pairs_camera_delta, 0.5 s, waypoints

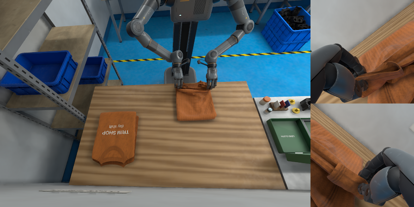R 184 -133 1069, 7 79 61, -5 61 -79, 0, tips 14 47 120, 24 58 125, 6 60 125, -13 52 121. L 395 -126 1046, 5 79 61, 5 -61 79, 0, tips 17 -46 120, 25 -60 125, 6 -61 125, -13 -54 121. Base. Camera 957, -8 -48 -87

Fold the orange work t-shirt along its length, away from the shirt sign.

R: position x=+1 y=+7 z=+18 rotation rx=+6.6 ry=-0.4 rz=-0.3 thumb thumb_x=+8 thumb_y=+29 thumb_z=-17 index index_x=-2 index_y=-23 index_z=-11 middle middle_x=+0 middle_y=-15 middle_z=-7 ring ring_x=+0 ring_y=+0 ring_z=+0 | L: position x=+1 y=+7 z=+17 rotation rx=+6.9 ry=+0.2 rz=-0.8 thumb thumb_x=+5 thumb_y=-29 thumb_z=-17 index index_x=-2 index_y=+24 index_z=-11 middle middle_x=+0 middle_y=+13 middle_z=-6 ring ring_x=+0 ring_y=-1 ring_z=+0
